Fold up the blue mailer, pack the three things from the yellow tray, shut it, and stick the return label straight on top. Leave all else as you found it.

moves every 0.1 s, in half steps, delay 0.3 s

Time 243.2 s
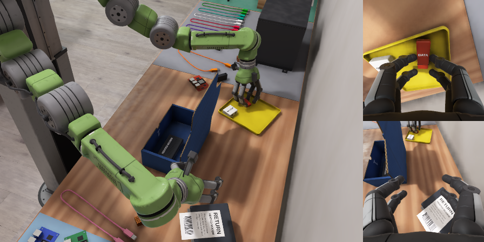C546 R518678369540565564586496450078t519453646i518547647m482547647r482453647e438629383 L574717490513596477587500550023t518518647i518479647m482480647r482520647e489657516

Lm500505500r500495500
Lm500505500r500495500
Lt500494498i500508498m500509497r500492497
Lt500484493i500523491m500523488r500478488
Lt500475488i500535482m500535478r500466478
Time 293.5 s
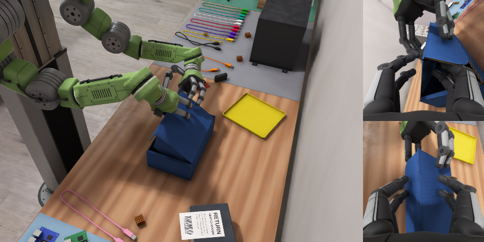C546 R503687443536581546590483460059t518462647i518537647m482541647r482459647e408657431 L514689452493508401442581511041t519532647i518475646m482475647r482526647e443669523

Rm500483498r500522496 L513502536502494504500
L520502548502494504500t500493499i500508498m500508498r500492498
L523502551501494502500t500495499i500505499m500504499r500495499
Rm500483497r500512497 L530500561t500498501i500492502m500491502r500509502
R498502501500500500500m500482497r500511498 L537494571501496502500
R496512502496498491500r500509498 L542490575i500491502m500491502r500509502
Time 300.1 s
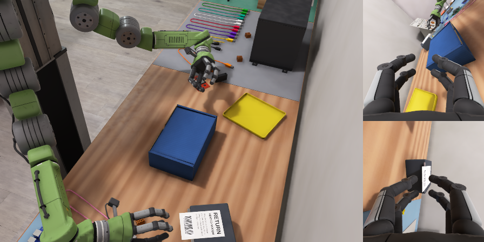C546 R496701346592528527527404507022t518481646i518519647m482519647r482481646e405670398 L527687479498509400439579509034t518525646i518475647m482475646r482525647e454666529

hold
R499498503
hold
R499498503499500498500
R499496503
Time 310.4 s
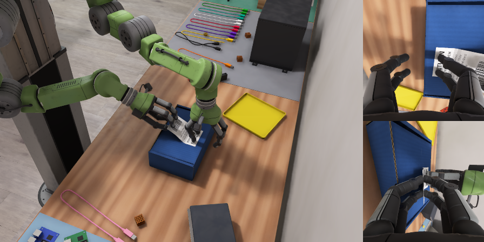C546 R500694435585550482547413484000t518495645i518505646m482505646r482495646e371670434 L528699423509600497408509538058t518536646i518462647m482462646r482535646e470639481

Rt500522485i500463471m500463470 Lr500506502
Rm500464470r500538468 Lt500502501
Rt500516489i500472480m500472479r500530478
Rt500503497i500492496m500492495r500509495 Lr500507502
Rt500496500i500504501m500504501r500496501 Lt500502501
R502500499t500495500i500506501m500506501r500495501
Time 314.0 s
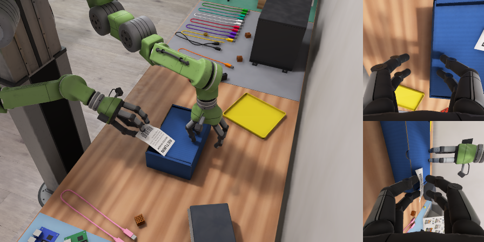C546 R475691426587542474539409484012t518483646i518512646m482513646r482486646e345663429 L529699423509599496408510537062t518541647i518463647m482463646r482539646e470639481

R529488519502492504500t500503499i500497500m500497499r500502500 L497462504499494498500m500490501
R561494532503486510500t500501500i500499501m500499500r500500501
R580496541504482512500i500499500m500498499r500501500 Lr500504500
R583500541505482511500t500501500i500498499m500497499r500502500
R566510525504486507500t500502499i500497498m500496499r500503499 L501500502
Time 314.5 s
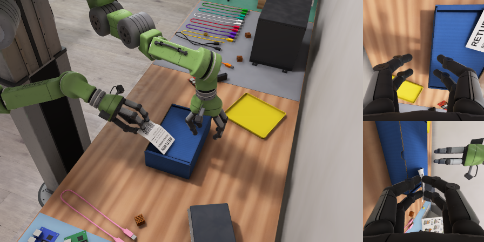C546 R478688427587543476540410485000t518489644i518505643m482506644r482492644e348666430 L528690423511599497407511534054t518536646i518466647m482467647r482533647e469636482

R544516507i500496498r500504499
R520512499t500503499m500495498
Ri500496499r500505499
hold
R498500501m500495498
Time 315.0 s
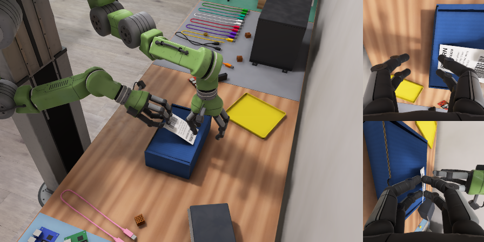C546 R497690434586550488548413488000t518489644i518504643m482506644r482492645e367671434 L528690423510599497407511534058t518537647i518463647m482463646r482537647e469636482

Rr500504498
Ri500496498
hold
hold
R497498504r500504499
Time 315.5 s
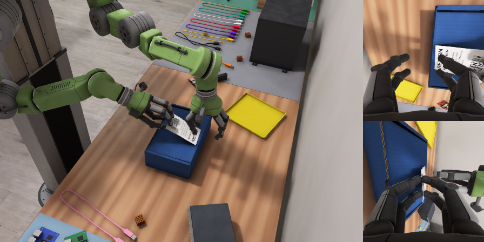C546 R497690434586550488548413488000t518490645i518503644m482506644r482492646e368671435 L528690423511599497407511534058t518537647i518463647m482463646r482537647e469636482

R496500506t500502500 L497498504
hold
hold
Rm500494497
hold
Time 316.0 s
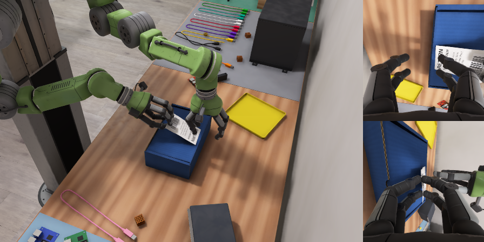C546 R497691435586550488548413488000t518489645i518503644m482505644r482492646e367671434 L528690424510599497407511534058t518537647i518463647m482463646r482537647e469636482

R497498504i500495498
R494496505500504500500
R490496507500508500500
R489498510500510500500
R491498509
hold
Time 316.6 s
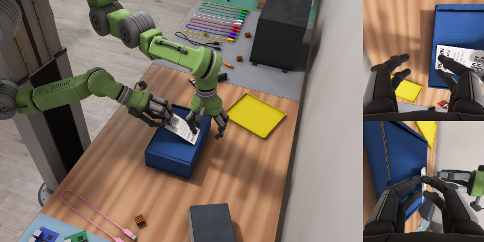C546 R497690435586550486548413487000t518489645i518503644m482505644r482492646e367671434 L528690424510599497407511534058t518537647i518463647m482463646r482537647e469636482

R498500501500502500500
R498500501
hold
R499498503
hold
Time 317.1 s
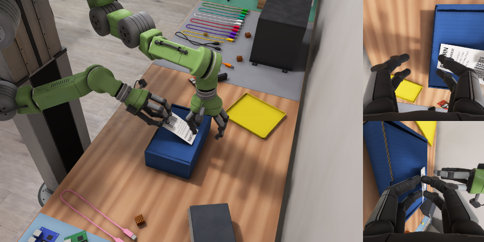C546 R495690436585550482548413484000t518489645i518503644m482505644r482492646e367671433 L528690424510599497407511534058t518537647i518463647m482463646r482537647e469636482

hold
R496506502500498500500 L491516504
R494512501 L482532509
R494514501500498500500 L478540511500502500500
R494512501 L482536509
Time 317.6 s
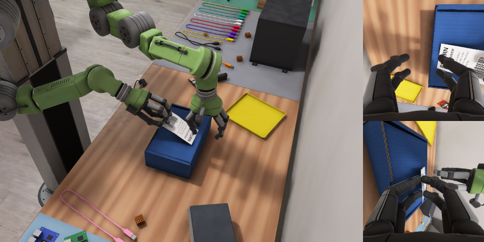C546 R495690436585550483548413485000t518489645i518503644m482505644r482492646e367671433 L528690424511599497407511534058t518537647i518463647m482463646r482537647e469636482

R496508502500498500500 L488530508
Ri500495497 L494524505
Rr500505498 L497522504
L497528504
Rr500506497 L497530504
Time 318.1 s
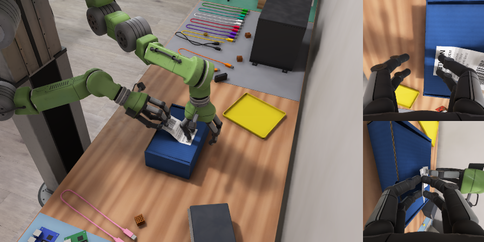C546 R494693436585550484548413485000t518489646i518503644m482505644r482491646e366671433 L524699425511599497407511535058t518537646i518463647m482463646r482537646e466642484

Ri500496498 Lt500502501
Rm500496498 Lr500502502
Lr500503502
Rt500502499i500497498m500497498r500505498 Lt500503502
Rt500501500i500499500m500499500r500502500 Lr500503502
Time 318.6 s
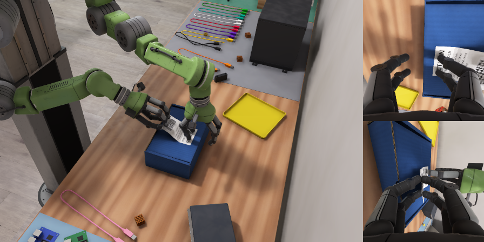C546 R494693436585550484548413485000t518489646i518502643m482504643r482490646e366671433 L524699425509600497407510535057t518536646i518463647m482463646r482536645e467641484

R500502500t500499500i500501500m500501500r500499500 Lt500504502
Rt500498500i500501500m500501500r500498500 Lr500504502
R503502501t500498500i500502500m500502500r500498500
R503502501t500497500i500503500m500503500r500497500
R502504499t500494500i500509501m500508501r500492500 Lr500505502
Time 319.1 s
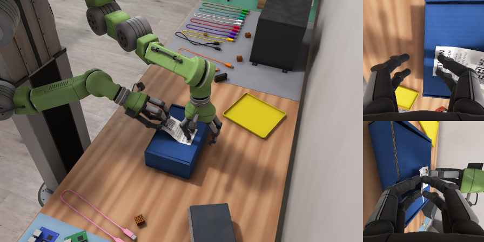C546 R494693436585550484548413485000t518488646i518503643m482504644r482490647e366671433 L524699425509600497407509535057t518536646i518463647m482463646r482536646e467641484

Rt500486500i500517502m500516502r500485500 Lt500505501
R502504499t500483500i500518502m500517502r500483499
Rt500485500i500513502m500513502r500485499 Lr500505502
Rt500491500i500507501r500490499 Lt500505501r500505502
Rt500496500i500499500m500499500r500496500 Lr500505502
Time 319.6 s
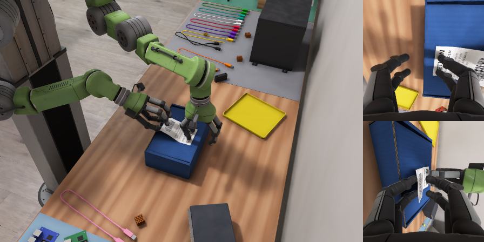C546 R494694436585550484548413485028t518474646i518518645m482519645r482476647e366672433 L524699425509600497407509535058t518537647i518463647m482463646r482537646e467641484

Rt500511498i500485496m500485496r500513497 Lr500505502
Rt500524494i500470488m500470488r500530490 Lt500505501
R500500500t500532488i500461478m500461478r500541479 L497534504r500506502
R498494501t500517494i500479489m500478489r500526488 L497540504
R493492504t500508499i500492499m500490498r500516494
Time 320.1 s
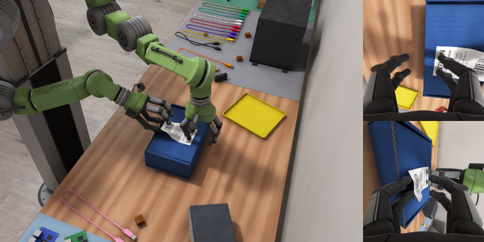C546 R494694436585550484548413485026t518473645i518516644m482516644r482479645e366672433 L524699425509600497407509535059t518537647i518463647m482463646r482537646e467641484

R488492504t500501502i500499503m500498502r500509498 L494540505r500504503
R487492504t500497502i500503504m500502502r500504499 Lt500499500i500504499m500504500r500497501
R484494504t500496501i500507503m500504502r500501499 Lt500494500i500510499m500509499r500491500
R482494504t500495501i500509504m500506502r500499499 L496540504t500492499i500511498m500510498r500489499
R482494504t501496500i500508503m500507503r500499499 Li500506499m500505499
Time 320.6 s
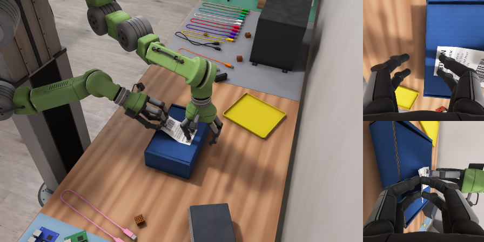C546 R494694436585550484548413485000t518488644i518500640m482502641r482490644e365671433 L524699425508600497407509535060t518539647i518463647m482463646r482539646e467641483

R484494504t501498500i500507503m500507503r500499499 Lt500496500i500499500m500499500r500494501
Rt500499501i500512503m500512503r500497499 Lt500498501i500495501m500496501r500496501
Rt500494501i500516502m500516502r500491498 Lt500499501i500495501m500495501r500498502
Rt500494501r500491498 Li500495501m500496501r500499502
Rr500493497 Lt500500502m500496501
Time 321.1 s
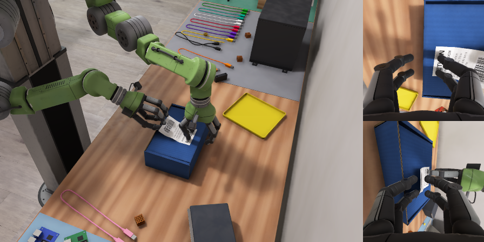C546 R491693437586549485547413486016t518480646i518513646m482513645r482481648e363671432 L523700425507600497407508535050t518536645i518470646m482470646r482536645e467641484

Rr500498500 Li500497500r500500502
Rt500499500 Lm500498500r500501502
Rr500502501 Lt500502501
L505504497500500500500
hold
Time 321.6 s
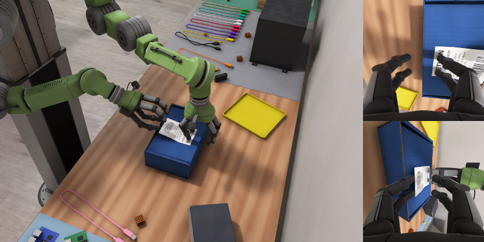C546 R489693437585550484548413486035t518475647i518525647m482525646r482472646e362670431 L523699426508600497407509535053t518535645i518465647m482465647r482534645e467641484

hold
hold
hold
R496500504 L494526505497500495500
R499502503499500498500 L495542507498498492500
